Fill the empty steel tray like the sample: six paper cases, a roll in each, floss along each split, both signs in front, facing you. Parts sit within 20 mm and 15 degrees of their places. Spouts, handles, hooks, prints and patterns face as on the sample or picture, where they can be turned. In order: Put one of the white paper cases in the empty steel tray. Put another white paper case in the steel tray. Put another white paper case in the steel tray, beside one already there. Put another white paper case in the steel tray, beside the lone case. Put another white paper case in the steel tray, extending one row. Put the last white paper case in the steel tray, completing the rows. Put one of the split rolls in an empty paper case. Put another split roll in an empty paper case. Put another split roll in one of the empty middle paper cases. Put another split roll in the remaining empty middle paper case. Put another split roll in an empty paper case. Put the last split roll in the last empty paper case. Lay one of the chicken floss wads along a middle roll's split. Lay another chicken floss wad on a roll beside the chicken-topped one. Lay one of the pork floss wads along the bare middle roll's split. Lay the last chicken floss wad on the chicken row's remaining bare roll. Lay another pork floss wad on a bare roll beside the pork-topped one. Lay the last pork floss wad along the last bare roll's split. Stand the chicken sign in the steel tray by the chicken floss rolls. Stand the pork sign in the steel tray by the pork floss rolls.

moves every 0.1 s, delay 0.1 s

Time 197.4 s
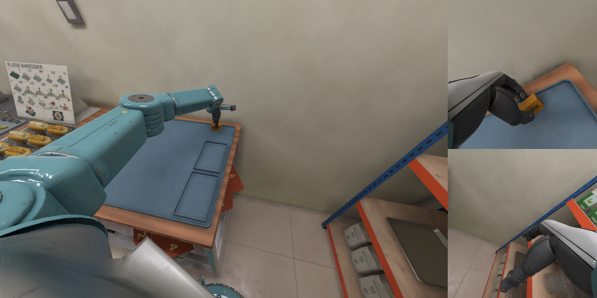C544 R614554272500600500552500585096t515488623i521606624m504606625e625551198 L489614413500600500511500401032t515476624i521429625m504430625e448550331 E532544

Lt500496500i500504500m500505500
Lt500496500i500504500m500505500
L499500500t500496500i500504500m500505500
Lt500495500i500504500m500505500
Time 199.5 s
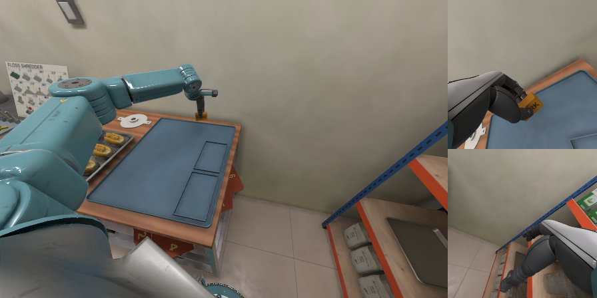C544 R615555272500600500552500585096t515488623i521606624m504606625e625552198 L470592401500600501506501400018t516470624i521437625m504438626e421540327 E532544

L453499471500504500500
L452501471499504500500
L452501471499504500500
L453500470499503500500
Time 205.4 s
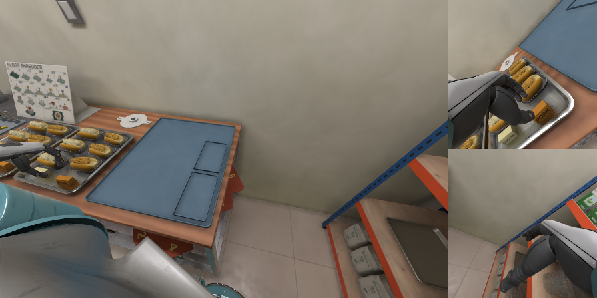C544 R614554272500600500552500585096t515488623i521606624m504606625e625551199 L351598327500600500476500403034t515478625i522429625m504428626e374551241 E532544

L497463489t500517500i500484500m500484500
L497472487t500518500i500483500m500483500
L498485491t500516500i499484500m500484500
hold
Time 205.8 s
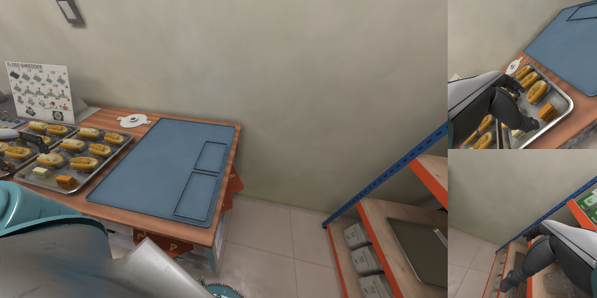C544 R614554272500600500552500585096t515488623i521606624m504606625e625551199 L350583323500600500476500403073t515497625i522409626m504409626e374544238 E532544

hold
Li500499500
hold
hold
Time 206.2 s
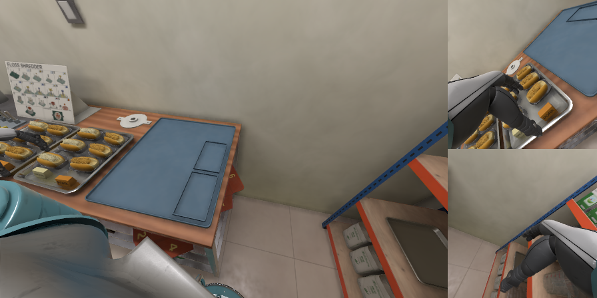C544 R614554272500600500552500585096t515488623i521606624m504606625e625551199 L350583322500600500476500403088t515505625i521401625m504402626e374544237 E532544

hold
hold
hold
hold
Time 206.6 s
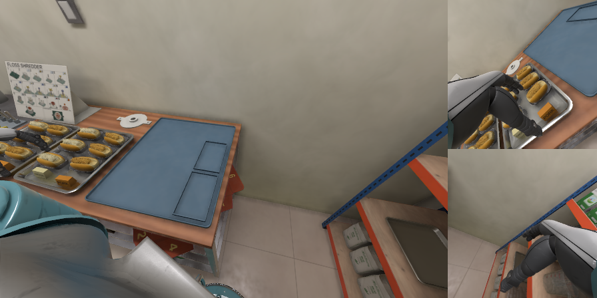C544 R614554272500600500552500585096t515488623i521606624m504606625e625551199 L350583322500600500476500403088t515505625i521401626m504402626e374544237 E532544

hold
hold
hold
hold
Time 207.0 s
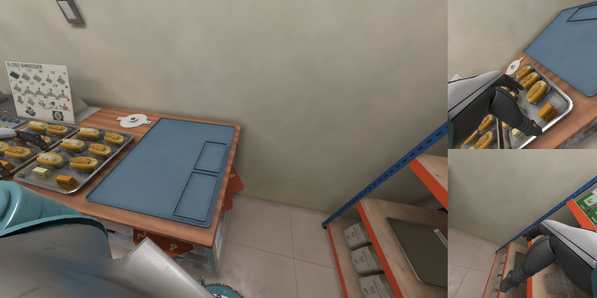C544 R614554272500600500552500585096t515488623i521606624m504606625e625551199 L350583322500600500476500403088t515505625i521401626m504402626e374544237 E532544

done
